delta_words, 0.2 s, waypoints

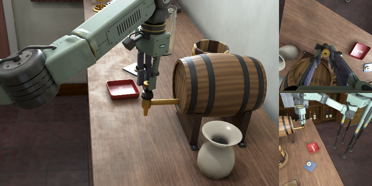R 51 462 819, 0 100 0, -58 0 82, 23. Camera 637, 3 52 85, 100 -6 0

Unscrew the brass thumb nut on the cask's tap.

R right 0 tipaway 0 open 13
